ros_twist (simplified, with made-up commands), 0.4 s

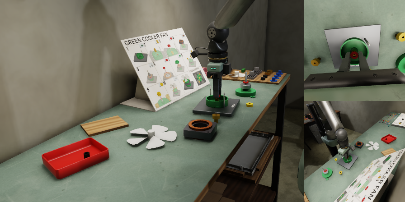R 461 -149 60, 0 0 -100, 12 -99 0, 21. Base. Camera 79 846 404, 53 -78 -33, -84 -54 -7

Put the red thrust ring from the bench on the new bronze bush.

twist: {linear: {x: 0.000, y: 0.000, z: -0.019}, angular: {x: 0.00, y: 0.00, z: 0.00}}
gripper: {position: 0.000}
cmd_vel: {linear: {x: 0.000, y: 0.000}, angular: {z: 0.000}}
